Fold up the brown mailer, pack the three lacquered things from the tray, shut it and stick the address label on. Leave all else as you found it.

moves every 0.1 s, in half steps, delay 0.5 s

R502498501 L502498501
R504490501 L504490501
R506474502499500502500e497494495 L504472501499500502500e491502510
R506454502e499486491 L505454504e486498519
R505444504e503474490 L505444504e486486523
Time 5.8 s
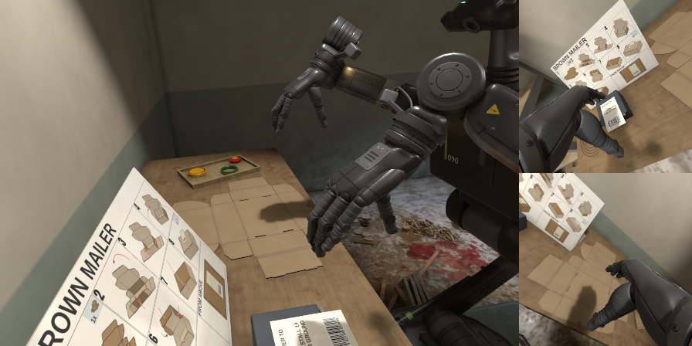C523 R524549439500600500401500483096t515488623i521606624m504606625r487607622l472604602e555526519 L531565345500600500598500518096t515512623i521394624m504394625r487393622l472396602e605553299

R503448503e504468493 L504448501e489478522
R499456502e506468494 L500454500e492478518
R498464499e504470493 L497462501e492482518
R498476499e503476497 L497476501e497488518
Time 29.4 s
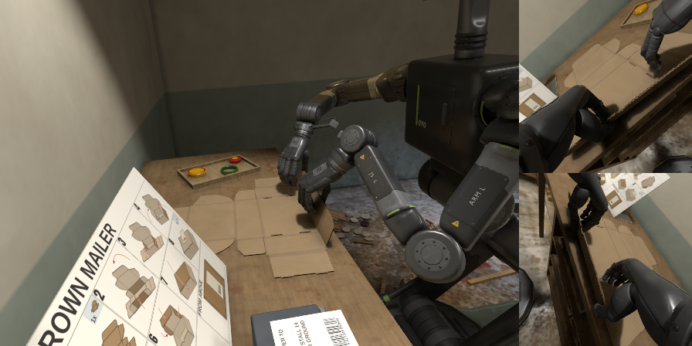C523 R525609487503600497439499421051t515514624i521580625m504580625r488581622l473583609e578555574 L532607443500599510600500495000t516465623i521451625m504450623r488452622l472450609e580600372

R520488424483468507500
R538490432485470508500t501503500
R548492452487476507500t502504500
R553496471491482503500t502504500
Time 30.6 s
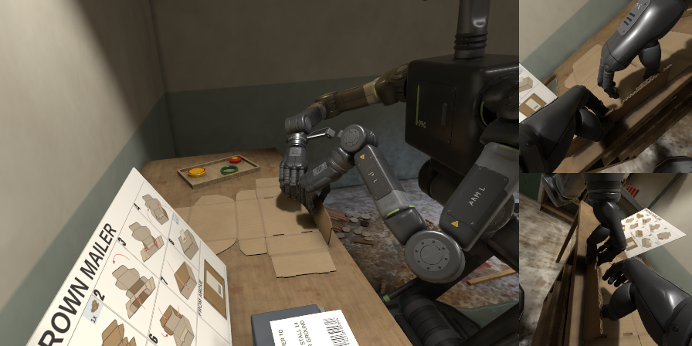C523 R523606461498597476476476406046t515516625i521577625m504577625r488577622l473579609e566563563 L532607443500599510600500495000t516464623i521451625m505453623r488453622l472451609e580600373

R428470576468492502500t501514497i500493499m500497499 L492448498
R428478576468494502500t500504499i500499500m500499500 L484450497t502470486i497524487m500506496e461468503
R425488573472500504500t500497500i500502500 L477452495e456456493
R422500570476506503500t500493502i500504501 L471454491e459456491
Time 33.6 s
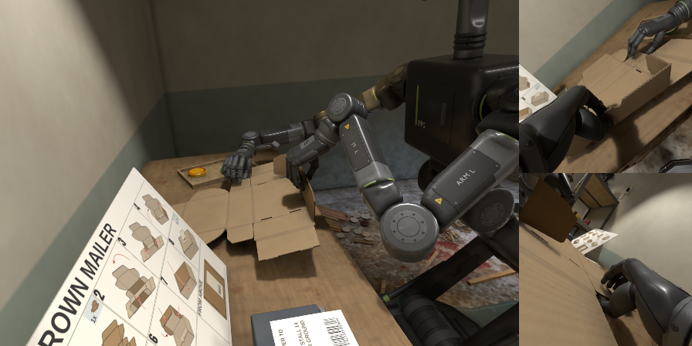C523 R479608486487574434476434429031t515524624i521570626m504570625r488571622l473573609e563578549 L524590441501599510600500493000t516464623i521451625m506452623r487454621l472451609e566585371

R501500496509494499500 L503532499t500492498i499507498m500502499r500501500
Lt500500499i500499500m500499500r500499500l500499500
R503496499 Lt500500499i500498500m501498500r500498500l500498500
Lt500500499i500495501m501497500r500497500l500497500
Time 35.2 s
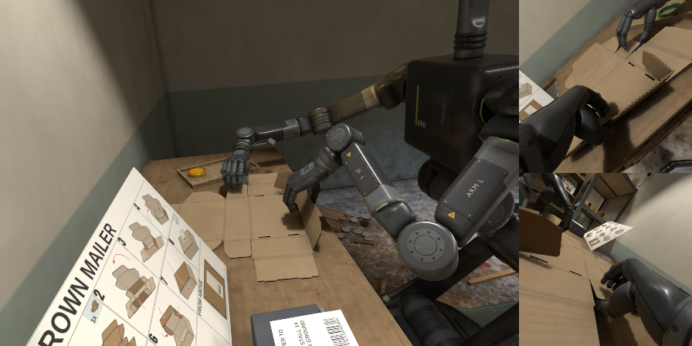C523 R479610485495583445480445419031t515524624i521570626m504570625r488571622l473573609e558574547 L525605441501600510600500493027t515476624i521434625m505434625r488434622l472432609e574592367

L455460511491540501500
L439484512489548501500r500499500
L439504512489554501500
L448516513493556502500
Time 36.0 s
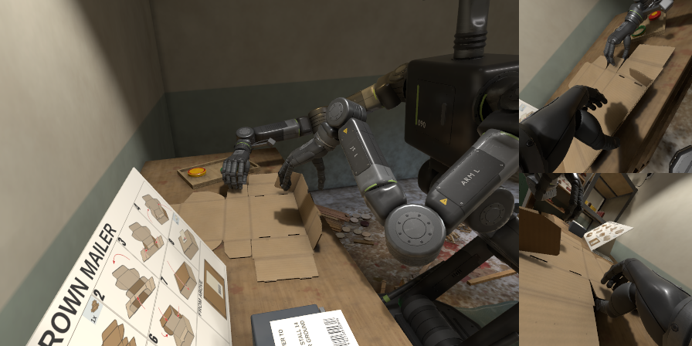C523 R479610485495583445480445419031t516524624i521570626m504570625r488571622l473573609e558574547 L523591443503600502591498459073t515497625i521410626m504409626r487409622l472408608e564581367

L483558515502554501500
L484560516502550501500
L491558510502532501500
L497552503499514502500
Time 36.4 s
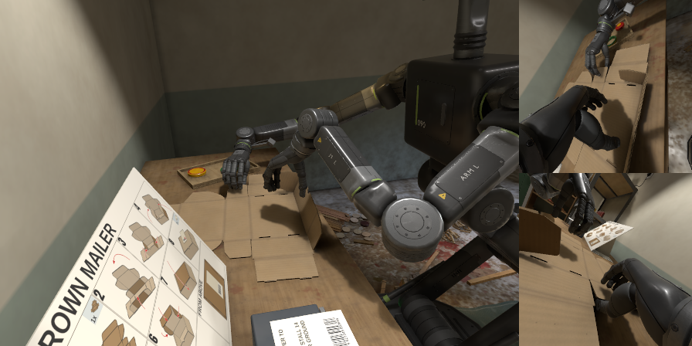C523 R480610485495583445480445419031t515524624i521570626m504570625r488571622l473573609e558574547 L515598447502600498568497427073t515497625i521409626m504409626r487409622l472408608e564580366

L501534498
L504520495
Rt501501500 Lm499497501
hold
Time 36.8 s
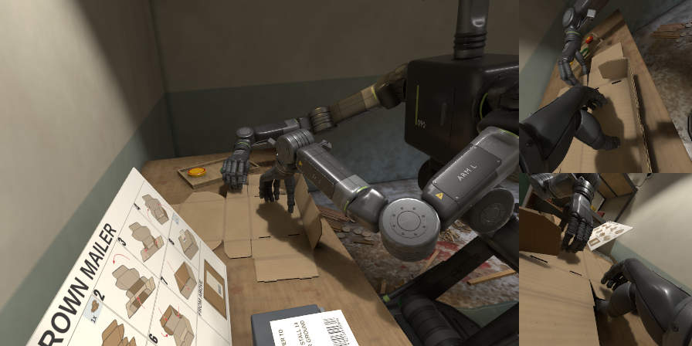C523 R479610485495583445480445419031t515524624i521570626m504570625r488571622l473573609e558574547 L510611450501600498536498407072t515497625i521409626m504409626r487409622l472408608e563581369

hold
Lm499496501
R497496495503500499500 Li500499500
R488488477513492498500t501502499 L504520495i500498500
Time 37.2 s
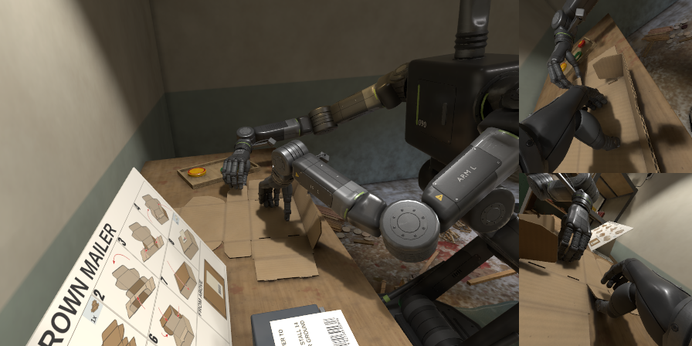C523 R480610485495583445480445419032t514523625i521570626m504570625r488571622l473573609e558574547 L510613451499600500535500406072t515497625i521410625m504411625r487409622l472408608e564583369

R478478457524484497500 L504524495t501500499m499495501
R483470448535480496500 L504528495
R494470452544480495500 L502530494
R502474454549480497500 Lt501499500m499494501
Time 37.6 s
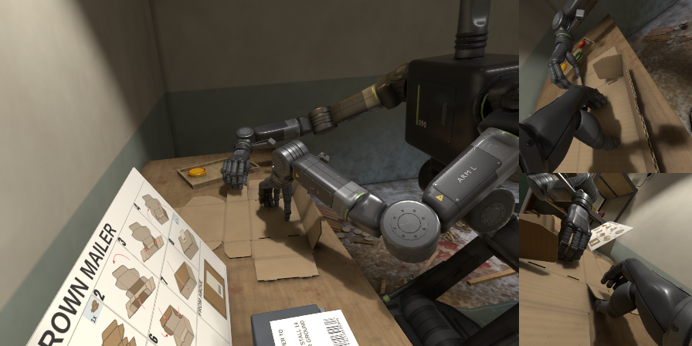C523 R480610485495584445480446419032t515523625i521570626m504570625r488571622l473573609e558574547 L510613451499600500535500406072t515497625i521410625m504411625r487409622l472408608e564583369

R502482453549480497500
R503490444547482498500e460446439 Lm499493502
R503500436542486499500 Lt501499501
R504512432532492499500t500503500 Li499497500
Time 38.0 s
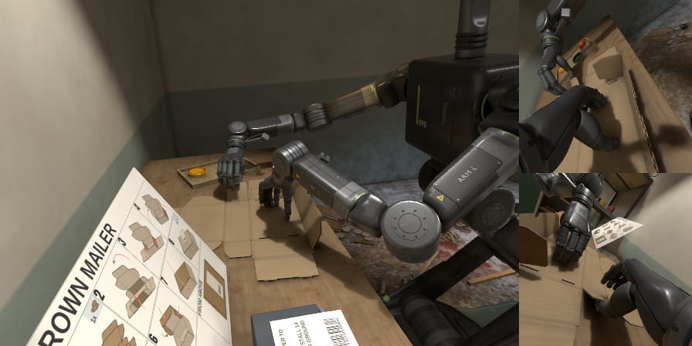C523 R477605477503594465489466407032t515523624i521570626m504570625r488571622l473573609e548565538 L510613451499600501534501406072t515498624i521410625m504411625r487409622l472408608e565583369

R504526434521496500500 Lm499492502
R502542448
R502550461 L503530497495498496500
R500538479 Lm498491501
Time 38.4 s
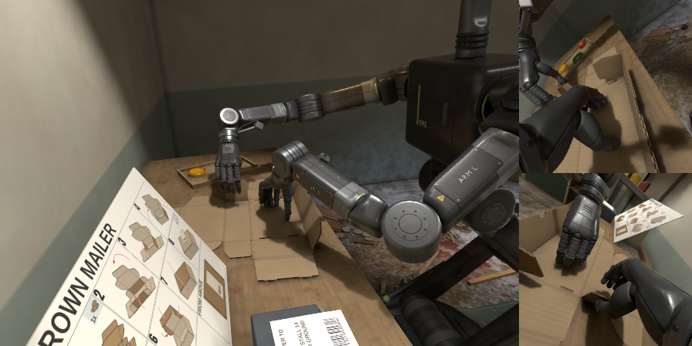C523 R478604469507600494500494400032t515523624i521570626m504570625r488571622l473573609e540554525 L510613451499600501534501406072t515498624i521410625m504411625r487409622l472408608e564583369

R499512496t500503500i500496500m500497500r500497500l500497500
R501494517497500501500t499505500i500495500m500495500r500495500l500495500 Li501501500
R501480532494500500500 Lt501498501i501502500m498490502
R501470542492500500500t500502500i500497500m500499500 Lt501498500m498489502
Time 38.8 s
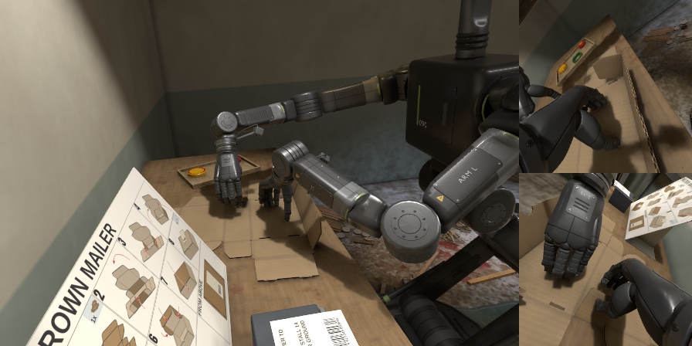C523 R479610457507599508503508400031t515524624i521570626m504570625r488571622l473573609e538556514 L510613451499600500534501406073t515497624i520408626m504411625r487409622l472408608e564583370

R501470544492500500500t501509498i500494498m500498499 Li501503500
R500476546492502500500t500501500i500500499m500499500e507490544
R498484547492502500500i500502500 Lm498488502
R497492549492500500500 Li500502500
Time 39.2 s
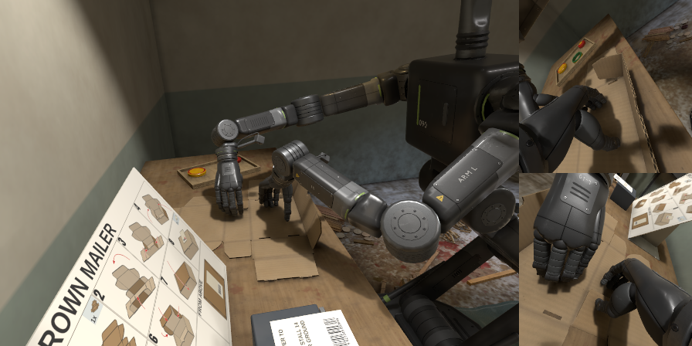C523 R479611458506600506503506400023t515528624i521566626m504566625r488566622l472568609e538556517 L510613451499600500534500406073t515498625i521407625m504411625r487409622l472408608e564583370

R498500547492500498500t500501501i500499501m500498500r500497500l500498500 Lm498487502
R499502531t500504500i500496500m500495500r500495500l500496500 Li500502500
Rt500505500i500495500m500495500r500495500l500496500 Lm498486502
Rt500505500i500495500m500495500r500495500l500496500
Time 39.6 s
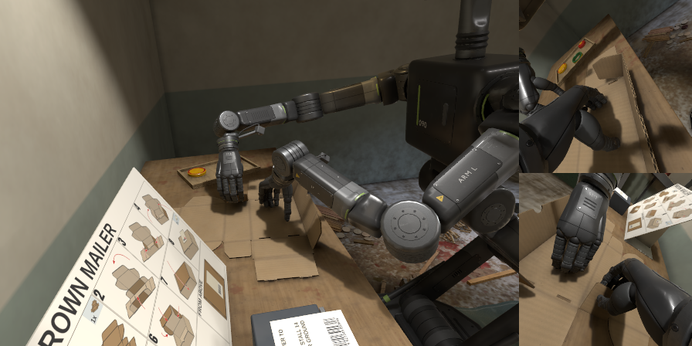C523 R480606466506600501502501400018t515531624i521563624m504564625r488566622l472568609e540555526 L510613451499600500534501406073t515498624i521409625m504411625r487409622l472408608e564583370

Rt500504500i500495500m500495500r500495500l500496500
Rt500505500i500495500m500495500r500495500l500496500 Lt502497501m498485502
Rt500505500i500495500m500495500r500495500l500496500
Rt500505500i500495500m500495500r500495500l500496500 Li500499501
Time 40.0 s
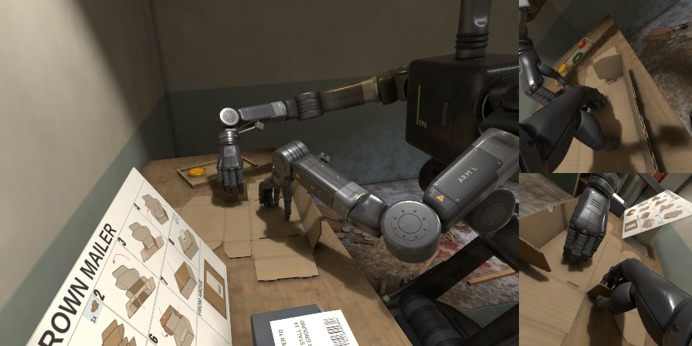C523 R479606474507600497502497400015t515532624i521562625m504561625r488562622l472565609e542556530 L510613451499600500534501406072t515498624i521410625m504411625r487409622l472408608e564583369

R502500501t500504498i500498499m500499499r500494500l500494500 Li500499500m498485501
R524494503499500504500t501513495i499495497m500498498r500497499l500493500 Lm498484501
R549490505500500508500t503521491i499492496m500496497r501496498
R557492505498500518500t505523490i499491496m500495497r501495498 Lt501498500i500499500
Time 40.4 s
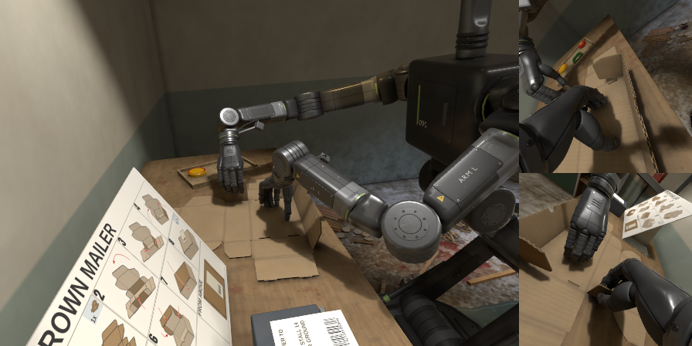C523 R480606474507600497502497400003t515537625i521556626m504555625r488556622l472560609e542556530 L510613451499600500534501406071t515497624i521411625m504411625r487409622l472408608e564583369

R553500504498500527500l502498499 Lt501498500
R544506501498500533500t508523491m501495498r500496498l502498499 Lt500498500
R536508499498500533500t509522491e543504562 Lt499496500i500502500m499499501
R532512499498500533500l500499500 Lt499490500i499506500m499504500
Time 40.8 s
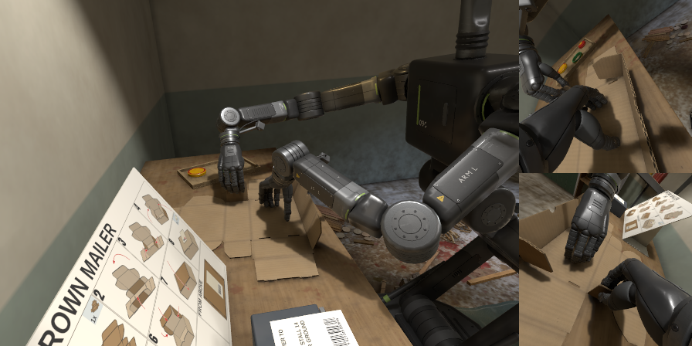C523 R482605474505600497502497400000t512539624i521552624m504553625r487553623l471553609e544557537 L510613451499600500534500406072t515497625i521410625m504409625r487409622l472408608e564583370

R529514501496500532500m500496498 Lt499483500i499509500m499507500
R527518500496500532500t510523490 Lm500508500
R527520500498500533500 Lt499486501i500506501m500507501
R526524498498500533500 L503530490t499492501i500503501
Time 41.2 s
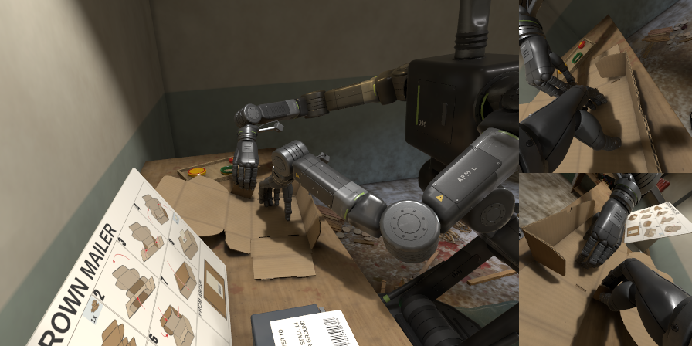C523 R490604475480598496503497400000t511539624i520552624m504552624r487552622l472553609e553558551 L510613451499600500534501406077t517498624i521409625m505403625r487409622l472408608e564583370

R525526500498500533500 Lt499496500i500502500
R523530499498500533500t511522491l499498499 Lt499499500i500501500m500503500
R521532500499500531500 Lt499500500
R515534498498500518500 Lt499501500i500500501
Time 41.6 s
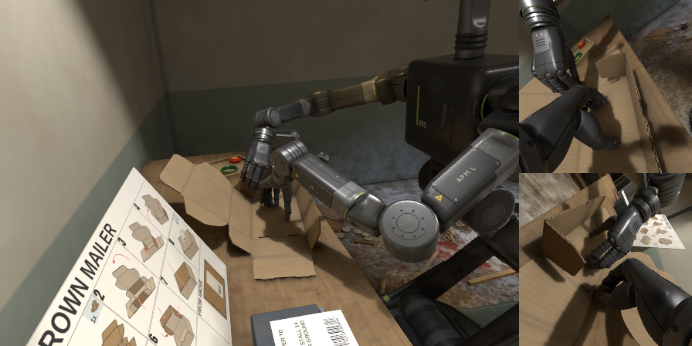C523 R493605475459591494504495400000t511540624i520552624m504552624r487552622l472553609e561560559 L510613451499600500534500406071t516495624i521411625m504406624r487409622l472408608e564583370

R508534500
R502534501 Lt500502500
R500538500 Lt500503500
Rt504522491i500490496m501495498l502498500 Lt500504500i500500499
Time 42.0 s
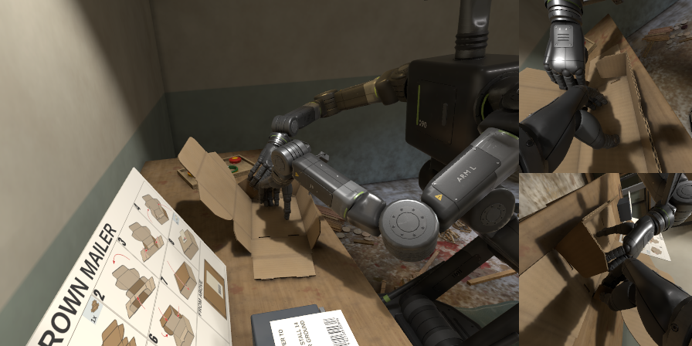C523 R496607475435575493506495400000t512540624i520552624m504552624r487552622l471553609e568563565 L510613451499600500535500406069t516493625i521411625m504407625r487409622l472408608e564583370

hold
Li501500500
hold
hold
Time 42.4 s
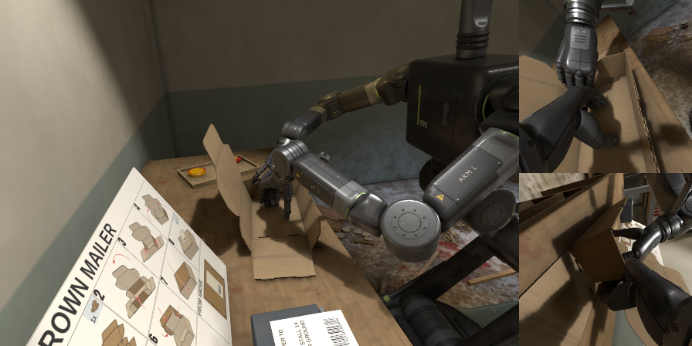C523 R497609475432572492506494400000t514540624i520552624m503552624r487552622l470553609e570565565 L510613451499600500535500406066t515491624i520410626m505410625r487409622l472408608e564583370

R497536501t506530485i499485493m501493496r501495498l502497499
R497540501t507534482i498483492m501492496l502496499 L501526490t500505500
L501502477l500499500
Rt506534481i494484492 L500476460497496495500t500498500i501503500m499503500r500502500l500503501
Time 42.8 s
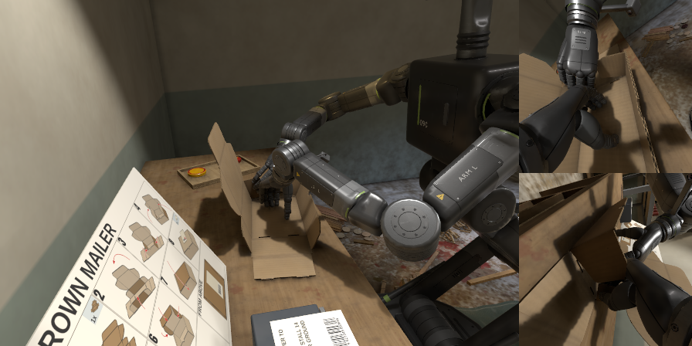C523 R497610475432573491506493400000t513540624i521553625m503552625r487552622l471553610e570565565 L510613451499600499535500406067t515492624i520410625m505410625r487409622l472408608e564583370

L494468433502480494500i500510500m499510501r500508500l500505501
L492472413507462492500i500510500m500505500r500510500l500505501
Rt507531483i501479490m502490495 L492486399509454490500t500496500i500505500m500505500r500505500l500502500
L490488398511452491500t500494500i500502500m500502500r500503500l500502499
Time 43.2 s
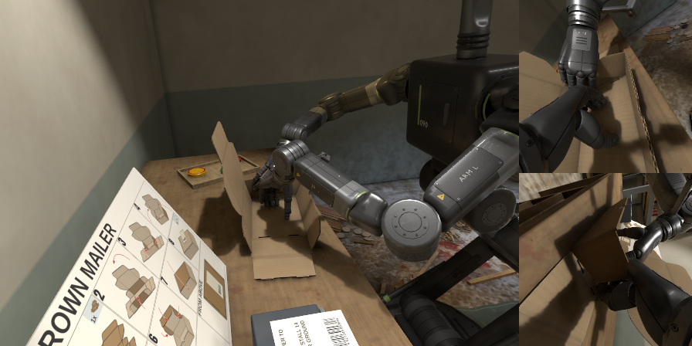C523 R498612475432573491506494400000t514541623i525553625m503552624r487552622l472552610e570565565 L511613449500600498535499406071t515495624i521409625m504409625r487409622l472408608e564583369

L487490402511452491500t501479497i500509499m500506499l499500498
L484490403510452488500t500499500i500502500m500501500l499496498
L484488403509452490500i500499500m500501500l499499499
L484488403509452490500l500500499e541488448
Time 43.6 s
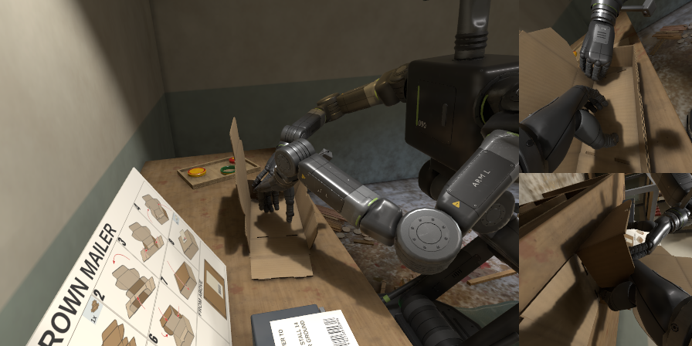C523 R497612474433574492506495400000t514544622i521556626m505554625r487552622l472552610e570565565 L510608431505600505557501418055t515488624i521418625m504417625r487418622l473418611e570582357

L484488403511452491500t500504500i500498500
Ri496477489r501495498 L485488407509456490500t500502500
L491492441506472494500l500499500
hold
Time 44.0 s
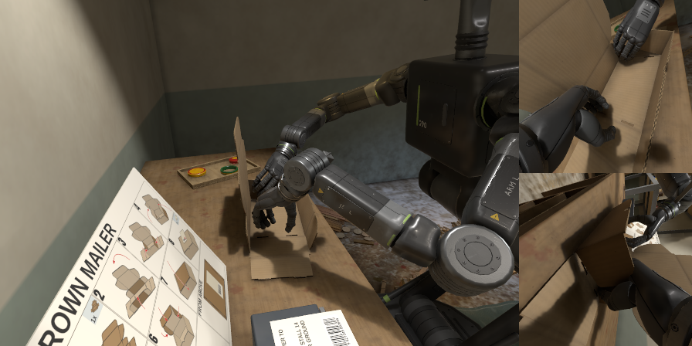C523 R497612474432573491506494400000t515544622i523556626m506554625r487552622l473552610e570565565 L507606414508599513579502439047t515482624i521422625m504420625r488419622l472416610e579582345

L498500499
hold
hold
hold
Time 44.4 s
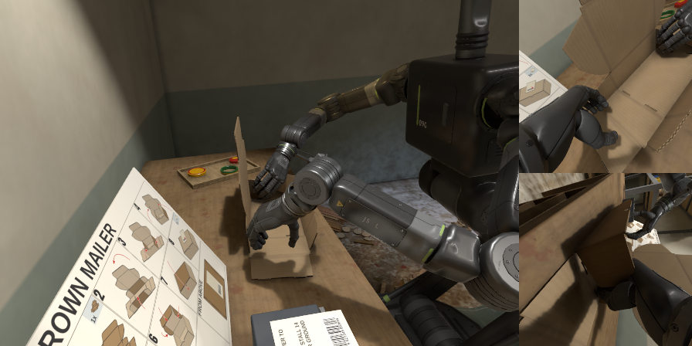C523 R497612474433573492506494400000t514544622i521556626m505554625r487552622l473552610e570565565 L505603397508597523594500465052t515486624i521420625m504420625r487419622l473417609e586580337

Rr501494498l502498499
L496500505
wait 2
Rr502493497
hold
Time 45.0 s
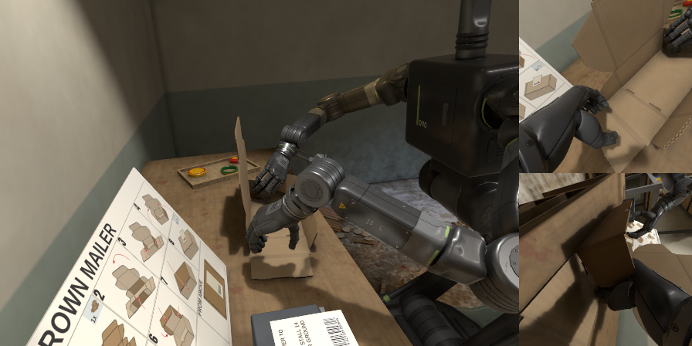C523 R497612474433574492506495400000t514544622i521556626m505554625r487551622l473552610e570565565 L505603396508597523594500465052t515487624i521420625m504420625r487419622l473417609e586580337

hold
R500530506 L461516496500504500500
R500540506 L428528496500510500500
R500542506i499478490r501495498l499498499 L428530517500510500500
L454524538
L501516544
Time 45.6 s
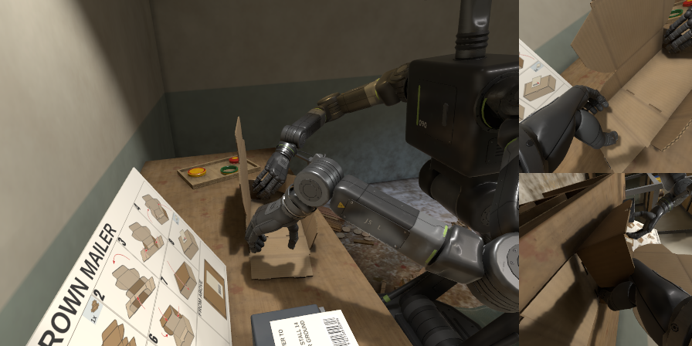C523 R497612474433573492506495400000t514544622i521556626m505554625r488551622l473552609e570565565 L504603397508597523594500465052t515487624i521420625m504420625r488419622l473417609e586580337

L539508542499496504500
L560504544499488510500
L562502555500480515500
L551502572501472517500
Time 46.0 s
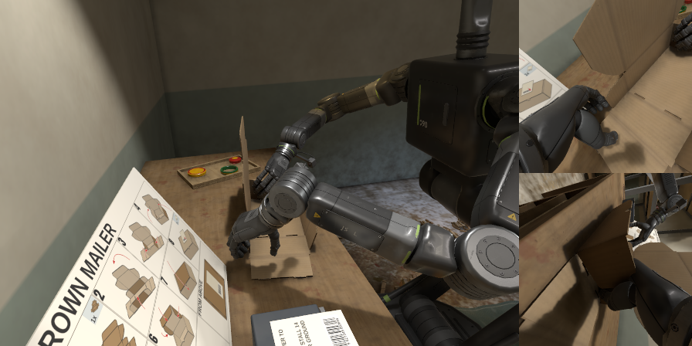C523 R497613474434575491506494400000t514544622i518556626m505554625r488551622l472551609e569565564 L493609401510597522592500460052t515487624i521420625m504420625r487419622l473417609e578580345

L531502581500468519500
L507502584498464520500i501501500
L486502577496464520500
L470504564497468518500
